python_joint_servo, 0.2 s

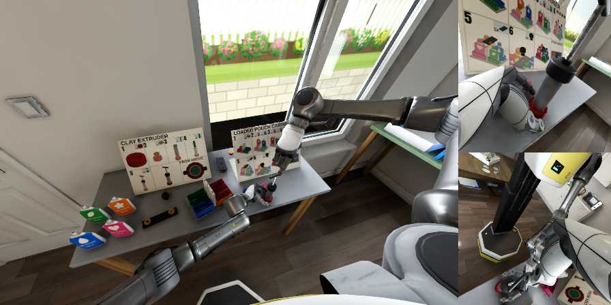R joints 69 82 -81 101 -49 81 74, 458 -307 312, 0 0 -100, -65 76 0, 43, tips 12 10 134, 16 91 135, 6 47 80, -11 44 72. L joints 27 -5 -66 65 4 -17 89, 502 -309 19, -21 -80 -57, -97 25 0, 41, tips 12 -11 134, 17 -88 136, 7 -47 72, -11 -45 65. Torso joints 839. Camera 136 -22 742, 70 -16 -69, -22 -98 0
right.servo_j([1.212, 1.424, -1.406, 1.758, -0.859, 1.409, 1.288])
right.gripper.move(0.043)
right.move_thumb(0.012, 0.010, 0.134)
right.move_index(0.016, 0.091, 0.135)
right.move_middle(0.006, 0.047, 0.080)
right.move_ring(-0.011, 0.044, 0.072)
left.servo_j([0.479, -0.085, -1.155, 1.127, 0.064, -0.296, 1.549])
left.gripper.move(0.041)
left.move_thumb(0.012, -0.011, 0.134)
left.move_index(0.017, -0.088, 0.136)
left.move_middle(0.007, -0.047, 0.072)
left.move_ring(-0.011, -0.045, 0.065)
torso.move(0.839)

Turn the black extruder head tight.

right.servo_j([1.209, 1.421, -1.408, 1.757, -0.860, 1.406, 1.287])
right.move_index(0.017, 0.091, 0.135)
left.servo_j([0.500, -0.017, -1.187, 1.205, 0.059, -0.318, 1.614])
left.gripper.move(0.044)
left.move_thumb(0.012, -0.009, 0.134)
left.move_index(0.017, -0.092, 0.136)
left.move_middle(0.007, -0.047, 0.078)
left.move_ring(-0.011, -0.044, 0.071)
torso.move(0.841)
